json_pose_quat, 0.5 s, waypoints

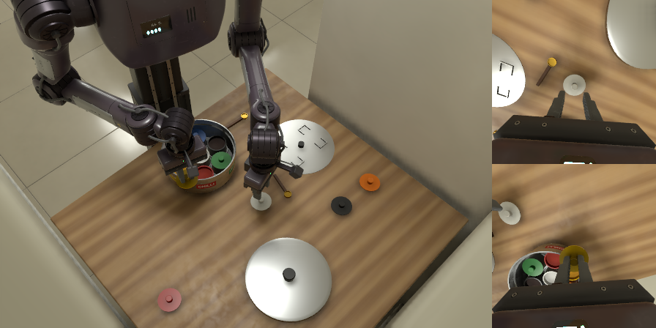R 264 -67 977, 0 -1 -100, 0 -100 1, 15. L 368 99 933, -1 0 -100, 52 -85 0, 34. Base. Camera 907 -237 2016, -48 26 -84, 47 88 0
{"right": {"position": [0.264, -0.067, 0.977], "rotation": [0.004, 1.000, -0.001, 0.000], "gripper": 0.015}, "left": {"position": [0.368, 0.099, 0.933], "rotation": [0.001, -0.962, -0.273, 0.004], "gripper": 0.034}, "base": [0.000, 0.000, 0.000]}

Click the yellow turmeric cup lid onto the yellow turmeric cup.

{"right": {"position": [0.191, -0.057, 0.975], "rotation": [0.003, 1.000, -0.001, -0.002], "gripper": 0.000}, "left": {"position": [0.368, 0.099, 0.931], "rotation": [0.001, -0.962, -0.275, 0.002]}}
